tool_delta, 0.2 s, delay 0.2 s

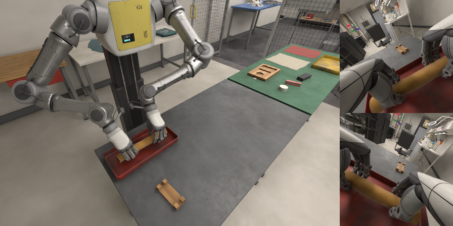R -189 644 468, 14 98 10, 63 -1 -78, 24, tips 14 23 134, 30 65 136, 8 63 137, -12 62 132. L -90 643 549, -12 99 -11, -64 1 77, 26, tips 14 -23 135, 27 -65 137, 6 -66 136, -12 -67 131. Base. Camera 686, -1 65 76, 100 2 0

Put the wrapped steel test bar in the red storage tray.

R497486519500500499485t505541486i492478491m498486494r500495498 L498514518500500500485t505458485i494523490m500512495r500503499 B500500500
